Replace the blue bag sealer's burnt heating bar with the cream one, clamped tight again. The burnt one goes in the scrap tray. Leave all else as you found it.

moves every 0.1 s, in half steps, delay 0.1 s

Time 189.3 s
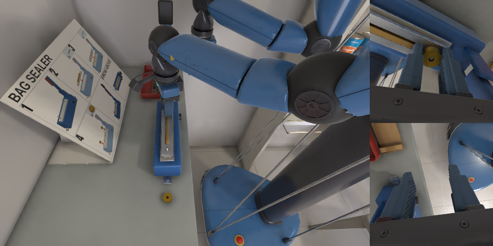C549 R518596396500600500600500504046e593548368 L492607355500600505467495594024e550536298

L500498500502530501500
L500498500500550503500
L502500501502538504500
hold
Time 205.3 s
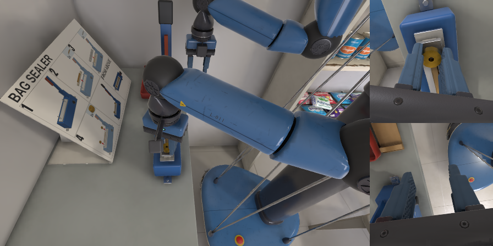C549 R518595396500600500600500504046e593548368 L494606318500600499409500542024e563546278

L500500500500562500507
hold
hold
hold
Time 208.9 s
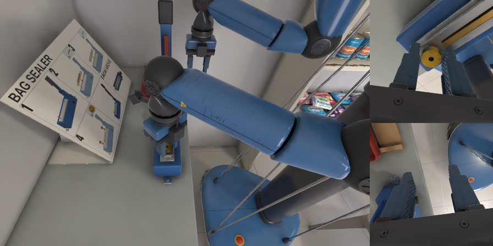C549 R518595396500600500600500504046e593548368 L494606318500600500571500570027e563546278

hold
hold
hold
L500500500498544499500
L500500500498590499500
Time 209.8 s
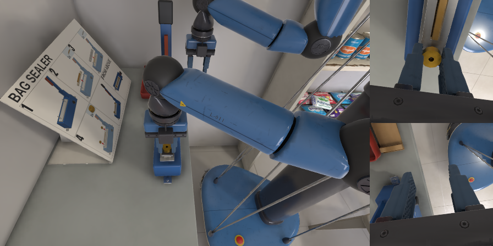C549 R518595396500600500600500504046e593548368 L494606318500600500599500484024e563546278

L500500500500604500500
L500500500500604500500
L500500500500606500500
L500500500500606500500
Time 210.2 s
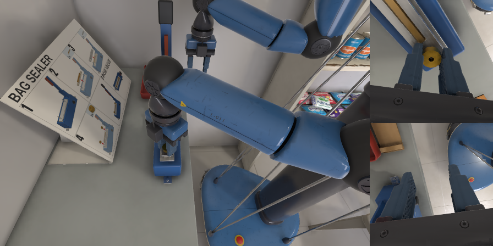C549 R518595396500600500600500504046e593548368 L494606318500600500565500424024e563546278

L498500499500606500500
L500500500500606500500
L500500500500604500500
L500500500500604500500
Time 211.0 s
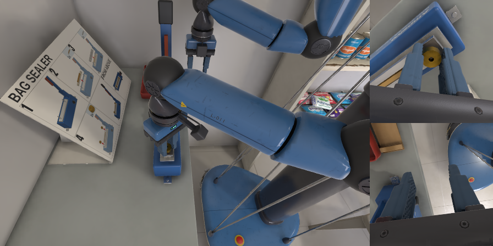C549 R518595396500600500600500504046e593548368 L494606318500600500422500438024e563546278

L500500500500606500500
L500500500500606500500
L500500500500604500500
L500500500500604500500
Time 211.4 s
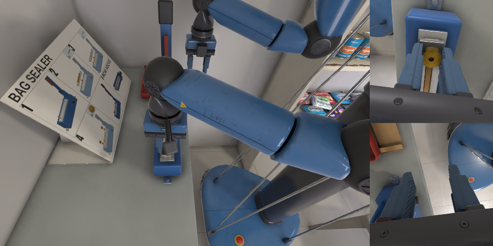C549 R518596396500600500600500504046e593548368 L494606318500600500401500513024e563546278

L500500500500606500500
L500500500500598500514
L500500500500560500507
L500500500500522500500
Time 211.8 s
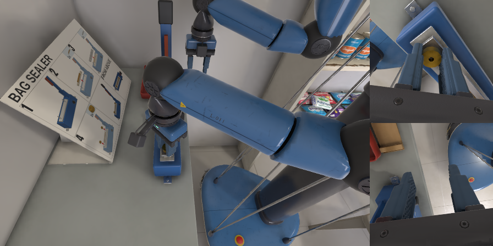C549 R518595396500600500600500504046e593548368 L494606318500600500435500576026e563546278

hold
hold
hold
L500500500500492500500
L500500500500454500500
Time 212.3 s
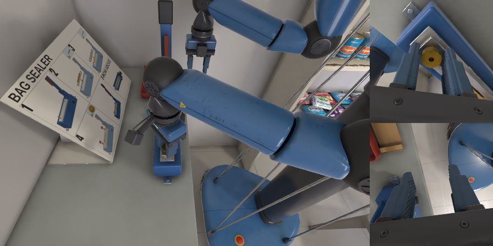C549 R518595396500600500600500504046e593548368 L494606318500600500439500579031e563546278

L500500500500416500500
L500498500500398500500
L500498500500396500500
L502500501500396500500
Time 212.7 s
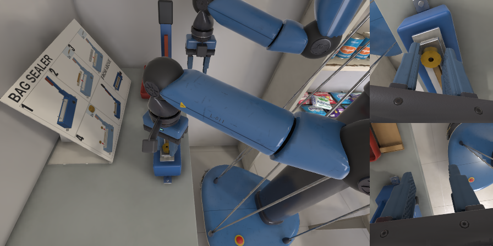C549 R518596396500600500600500504046e593548368 L494606318500600500407500536031e563546278

L502500501500394500500
L500500500500394500500
L500500500500394500500
L500500500500396500500
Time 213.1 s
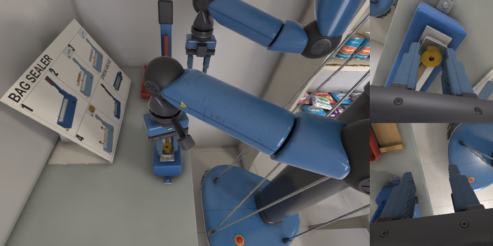C549 R518595396500600500600500504046e593548368 L494606318500600500414500449031e563546278

L500500500500396500500
L500500500500396500500
L500498500500394500500
L500498500500394500500
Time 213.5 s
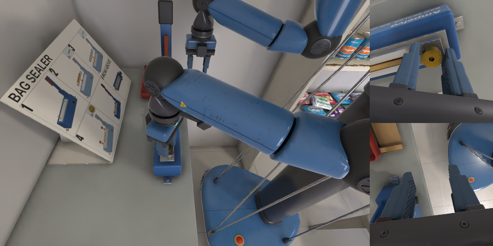C549 R518595396500600500600500504046e593548368 L494606318500600500467500406031e563546278

L500500500500396500500
L501500498500396500500
L500498500502394501500
L500500500502394501500
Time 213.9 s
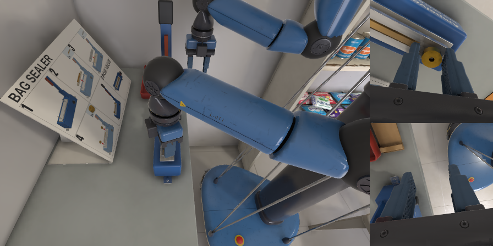C549 R518596396500600500600500504046e593548368 L494606318500600499545499411031e563546278

L500500500500396500500
L501500498500396500500
L500498500500396500500
L500500500500394500500
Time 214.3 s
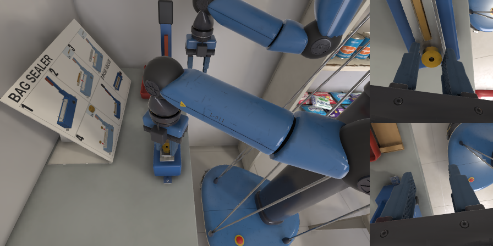C549 R518595396500600500600500504046e593548368 L494606318500600500596500470031e563546278

L500500500500394500500
L500500500500394500500
L500498500500402500500
L500498500500440500500
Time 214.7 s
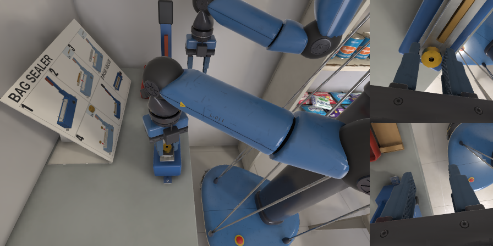C549 R518596396500600500600500504046e593548368 L494606318500600500587500549031e563546278

L500500500
hold
L500500500499500502468
hold
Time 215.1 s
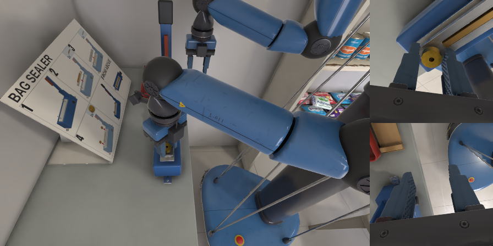C549 R518595396500600500600500504046e593548368 L494606318500600500571500570031e563546278

hold
hold
hold
hold
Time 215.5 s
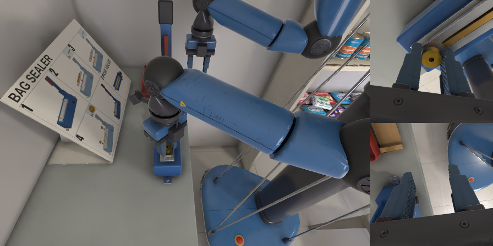C549 R518595396500600500600500504046e593548368 L494606318500600499571501570025e563546278

hold
hold
L500500500500544500500
L500500500500590500500
L500500500500604500500
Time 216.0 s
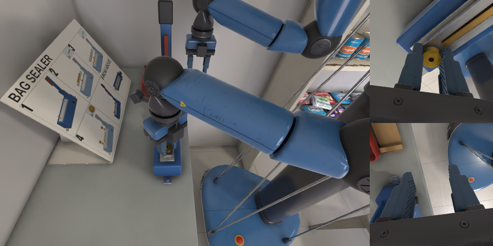C549 R518595396500600500600500504046e593548368 L494606318500600499580501560024e563546278

L500500500501604498500
L500500500501604498500
L500500500500606500500
L500500500500606500500
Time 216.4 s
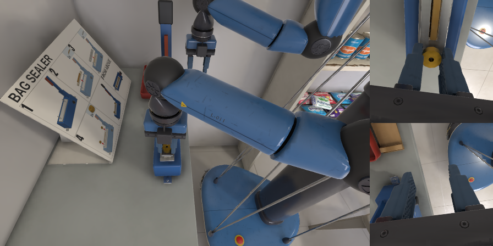C549 R518595396500600500600500504046e593548368 L494606318499600500597500475024e563546278

L500500500498606499500
L500500500498606499500
L498500499498604499500
L498500499498604499500
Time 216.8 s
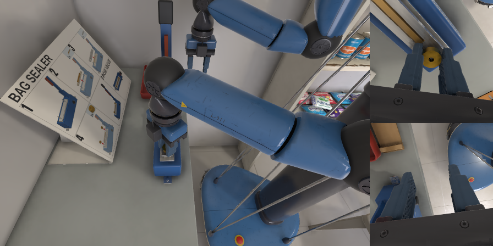C549 R518595396500600500600500504046e593548368 L494606318500600500557500418024e563546278

L498500499498604499500
L500500500498604499500
L500500500500606500500
L500500500500606500500
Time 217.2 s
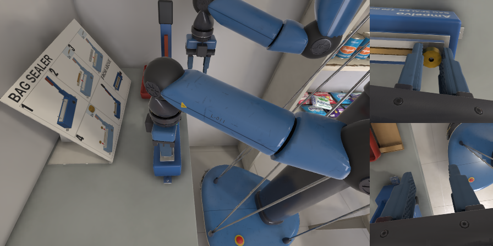C549 R518595396500600500600500504046e593548368 L494606318500600500481500402024e563546278

L500500500500606500500
L499500502499606502500
L499500502499606502500
L499500502500604500500
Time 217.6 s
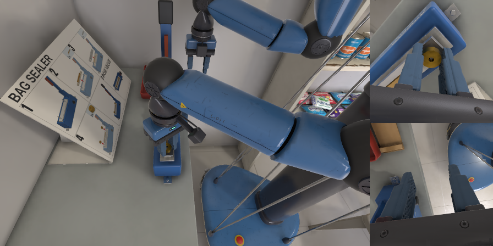C549 R518595396500600500600500504046e593548368 L494606318500600500416500446024e563546278

L500500500500604500500
L500500500499606502500
L500500500500606500500
L500500500500604500500
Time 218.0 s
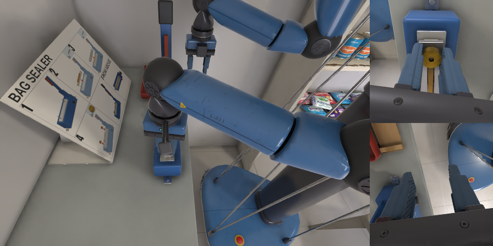C549 R518596396500600500600500504046e593548368 L494606318500600500403500523024e563546278

L500500500500598500515
L500500500500560500507
L500500500500520500500
hold
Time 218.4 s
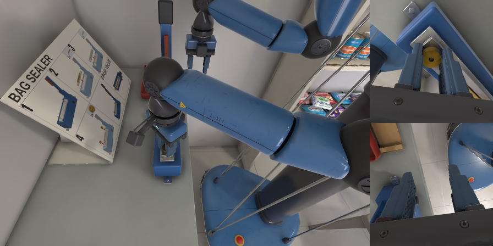C549 R518595396500600500600500504046e593548368 L494607318500600500437500578025e563546278

L500500500500492500500
L500500500500456500500
L500498500500416500500
L500498500500398500500
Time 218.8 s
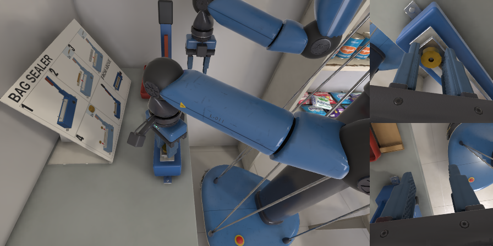C549 R518596396500600500600500504046e593548368 L494607318500600500428500569031e563546278

L500500500500396500500
L500500500500396500500
L500498500500394500500
L500498500500394500500
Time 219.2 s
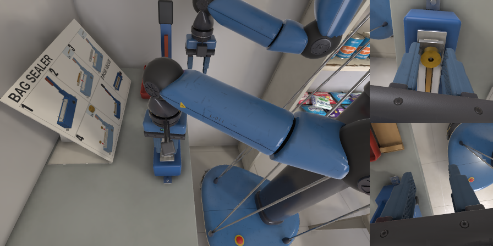C549 R518595396500600500600500504046e593548368 L494607318500600500400500497031e563546278

L502500501500394500500
L502500501500394500500
L500500500500396500500
L500500500500396500500
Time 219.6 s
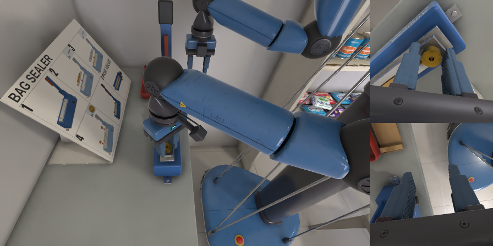C549 R518595396500600500600500504046e593548368 L494606318500600500433500426031e563546278

L500498500500396500500
L500498500500396500500
L500500500500394500500
L501500498500394500500
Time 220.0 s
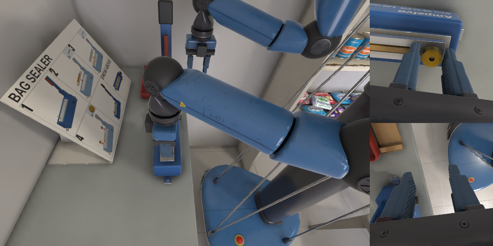C549 R518595396500600500600500504046e593548368 L494606318500600500507500400031e563546278

L500498500500396500500
L500498500500396500500
L500500500500394500500
L500500500500394500500
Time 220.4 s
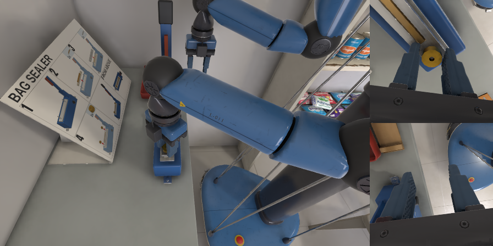C549 R518595396500600500600500504046e593548368 L494606318500600500583500444031e563546278

L500500500500396503500
L500498500499396502500
L501498498500394500500
L500500500500394500500
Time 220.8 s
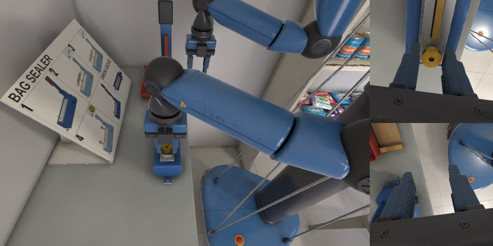C549 R518596396500600500600500504046e593548368 L494606318500600499599500510031e563546278

L500500500500404500500
L500500500502440501500
hold
hold
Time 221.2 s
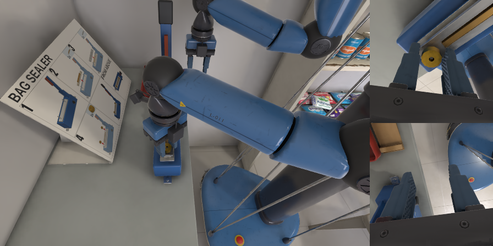C549 R518596396500600500600500504046e593548368 L494606318500600500571500570031e563546278

L500498500500500500468
hold
hold
hold
L500500500
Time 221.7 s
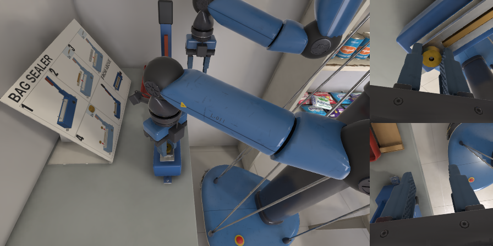C549 R518595396500600500600500504046e593548368 L494606318500600500571500570025e563546278

hold
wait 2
L500500500498546499500
L500500500498590499500
L500500500500604500500
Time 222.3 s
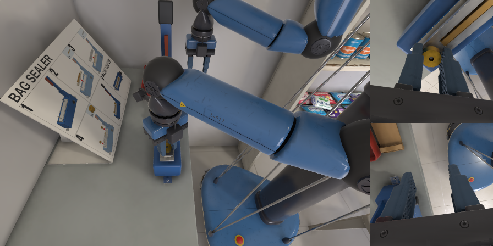C549 R518595396500600500600500504046e593548368 L494606318500600500586500551024e563546278

L500500500500604500500
L500500500500604500500
L500500500500606500500
L500500500500606500500
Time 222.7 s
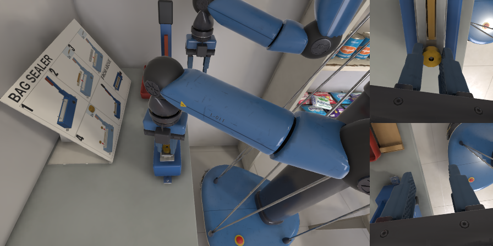C549 R518595396500600500600500504046e593548368 L494606318500600500594500465024e563546278

L500500500500604500500
L500500500500604500500
L500500500500606500500
L500500500500606500500
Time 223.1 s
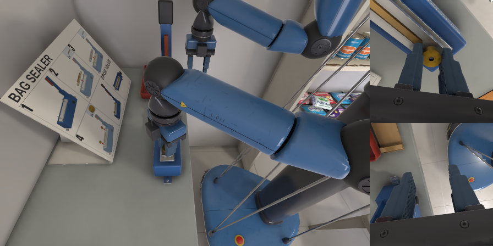C549 R518595396500600500600500504046e593548368 L494606318500600500540500408024e563546278

L500500500500606500500
L500500500500604500500
L500500500500604500500
L500500500500606500500
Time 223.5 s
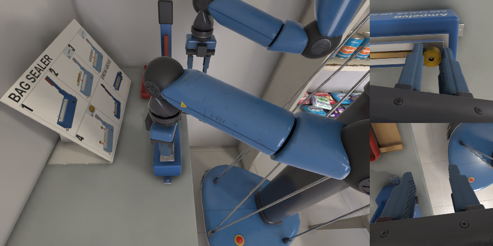C549 R518595396500600500600500504046e593548368 L494606318500600500471500404024e563546278

L500500500500606500500
L500500500500604500500
L500500500500604500500
L500502500500606500500
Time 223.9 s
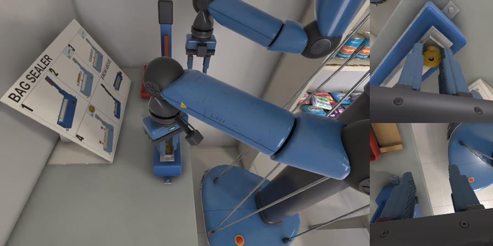C549 R518595396500600500600500504046e593548368 L494606318500600500407500464024e563546278

L500502500500606500500
L500502500500606500500
L500502500500604500500
L500502500499604502500
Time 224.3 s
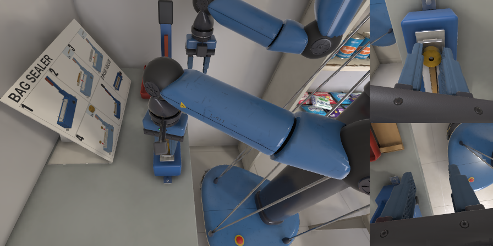C549 R518595396500600500600500504046e593548368 L494606318500600500409500542024e563546278

L500502500499598502515
L500502500500562500507
L500502500500522500500
hold
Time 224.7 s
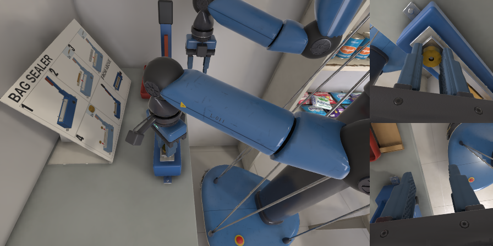C549 R518595396500600500600500504046e593548368 L494607318500600500438500579033e563546278

L500498500500492500500
L500498500500454500500
L500500500500416500500
L500500500500398500500
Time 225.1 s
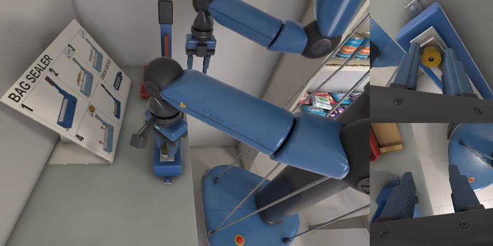C549 R518595396500600500600500504046e593548368 L494607318500600500421500562031e563546278

L500498500500394500500
L500498500500396500500
L500500500500396500500
L500500500500394500500
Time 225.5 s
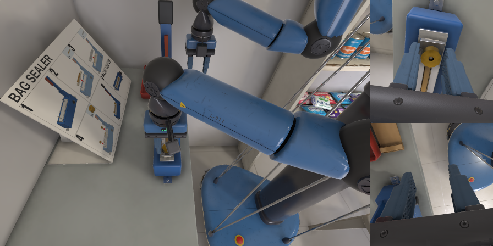C549 R518595396500600500600500504046e593548368 L494606318500600500401500487031e563546278

L500500500500394500500
L500500500500396500500
L500500500500396500500
L500498500500394500500
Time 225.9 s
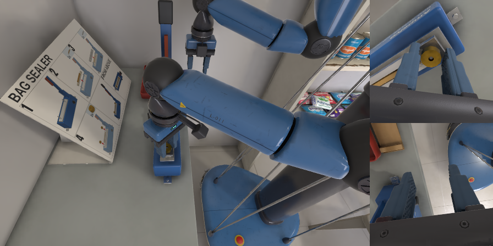C549 R518595396500600500600500504046e593548368 L494607318500600500440500420031e563546278

L500498500500394500500
L500500500500396500500
L500500500500396500500
L500500500500394500500
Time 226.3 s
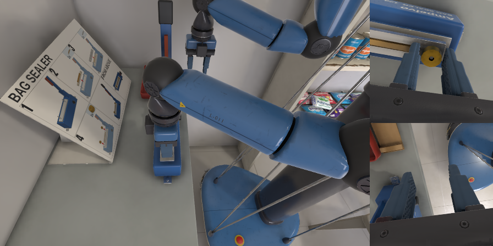C549 R518595396500600500600500504046e593548368 L494607318500600500517500401031e563546278

L502500501500394500500
L502500501500396500500
L500498500500396500500
L501498498500396500500
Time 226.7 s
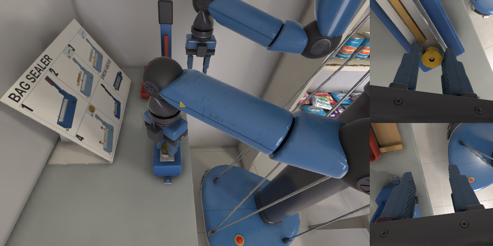C549 R518595396500600500600500504046e593548368 L494607318500600500583500444031e563546278

L500500500500396503500
L500500500499394502500
L500500500500394500500
L500500500500396500500
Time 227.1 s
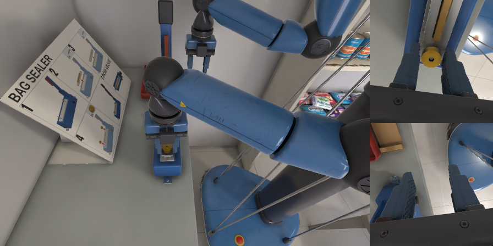C549 R518595396500600500600500504046e593548368 L494607318500600500595500530031e563546278

L500500500500402500500
L500498500500440500500
L500500500500480500500
L500500500
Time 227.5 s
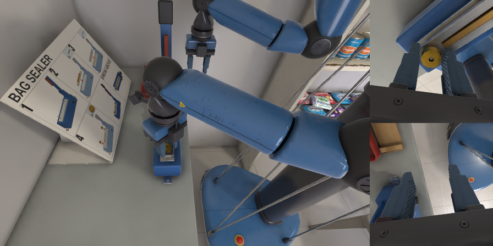C549 R518596396500600500600500504046e593548368 L494607318500600500571500570031e563546278

L500500500502500501468
hold
hold
hold
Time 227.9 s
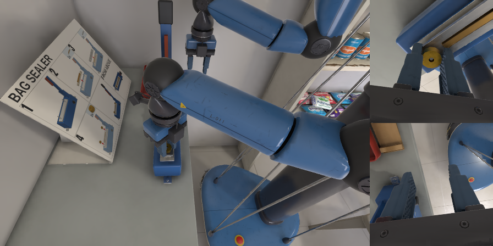C549 R518595396500600500600500504046e593548368 L494607318500600500571500570025e563546278

hold
hold
L501498498498546499500
L501498498498592499500
L501498498500608500500
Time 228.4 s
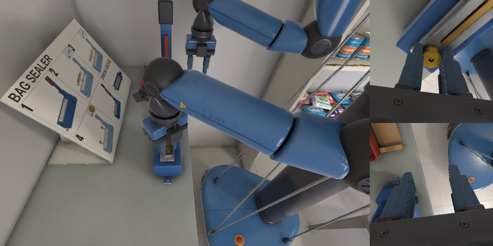C549 R518596396500600500600500504046e593548368 L494607318500600500586500551024e563546278

L500498500500608500500
L500498500500608500500
L498498499500608500500
L498498499500608500500
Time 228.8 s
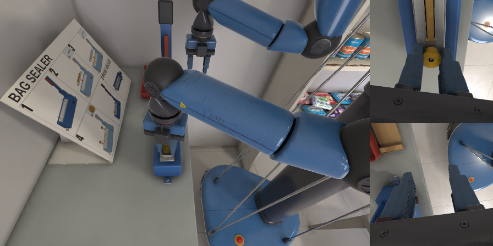C549 R518595396500600500600500504046e593548368 L494607318500600500596500472024e563546278

L498498499500608500500
L498498499500610500500
L498498499500608500500
L498498499500608500500
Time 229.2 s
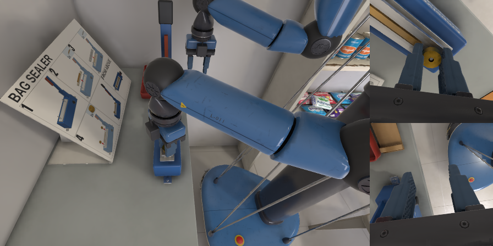C549 R518595396500600500600500504046e593548368 L494607318500600500544500410024e563546278

L498498499500608500500
L497498500500608500500
L497498500500608500500
L497498500500610500500
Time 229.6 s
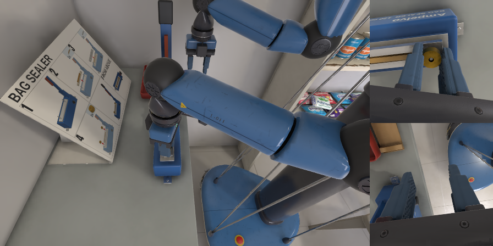C549 R518595396500600500600500504046e593548368 L494607318500600500464500407024e563546278

L499498502500610500500
L499498502500608500500
L499498502500608500500
L499498502500610500500
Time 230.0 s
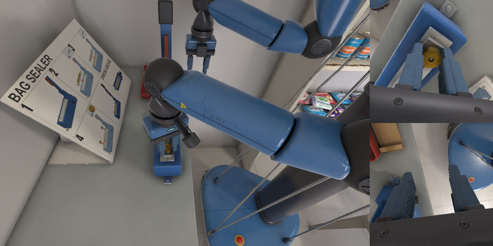C549 R518595396500600500600500504046e593548368 L494607318500600500407500463024e563546278

L499498502500610500500
L500498500500612500500
L500498500500604500500
L500498500500564500500
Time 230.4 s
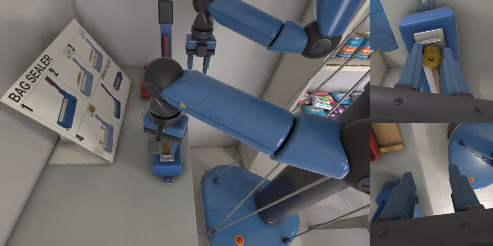C549 R518596396500600500600500504046e593548368 L494607318500600500410500543025e563546278

hold
L500498500500506500500
hold
hold
